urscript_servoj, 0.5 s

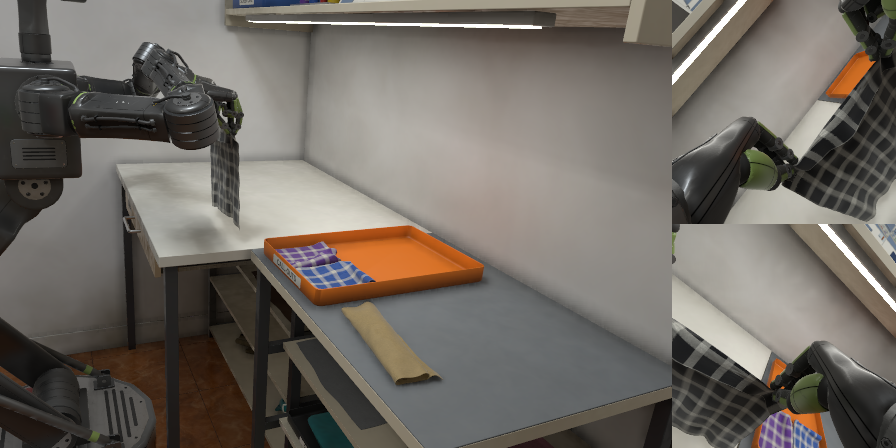R joints 91 43 -69 137 46 -101 79, 444 -120 1090, 38 -1 -92, 92 5 38, 0, tips 15 38 126, 25 48 125, 3 47 125, -10 43 56, -22 42 51. L joints 79 41 -55 135 47 -96 55, 446 102 1090, 38 0 -93, -87 34 -35, 0, tips 15 -41 125, 26 -49 125, 4 -50 126, -11 -43 56, -22 -42 51. Torso joints 385. Base. Camera 68 -1512 1318, 42 86 -30, 91 -42 7
servoj([1.5915, 0.7498, -1.2046, 2.3977, 0.7981, -1.7686, 1.3728]) # right
rq_move(255) # right
set_thumb([0.015, 0.038, 0.126]) # right
set_index([0.025, 0.048, 0.125]) # right
set_middle([0.003, 0.047, 0.125]) # right
set_ring([-0.010, 0.043, 0.056]) # right
set_little([-0.022, 0.042, 0.051]) # right
servoj([1.3795, 0.7138, -0.9589, 2.3622, 0.8144, -1.6804, 0.9631]) # left
rq_move(255) # left
set_thumb([0.015, -0.041, 0.125]) # left
set_index([0.026, -0.049, 0.125]) # left
set_middle([0.004, -0.050, 0.126]) # left
set_ring([-0.011, -0.043, 0.056]) # left
set_little([-0.022, -0.042, 0.051]) # left
set_torso([0.385])
set_base([0.000, 0.000, 0.0000])

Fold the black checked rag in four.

servoj([1.5737, 0.7553, -1.2169, 2.3945, 0.7756, -1.7529, 1.3683]) # right
set_thumb([0.017, 0.063, 0.116]) # right
set_index([0.021, 0.039, 0.121]) # right
set_middle([0.005, 0.037, 0.120]) # right
set_ring([-0.010, 0.043, 0.055]) # right
servoj([1.3655, 0.7167, -0.9669, 2.3522, 0.7988, -1.6639, 0.9539]) # left
rq_move(254) # left
set_thumb([0.017, -0.062, 0.116]) # left
set_index([0.020, -0.039, 0.121]) # left
set_middle([0.005, -0.040, 0.120]) # left
set_base([0.000, 0.000, 0.0002])
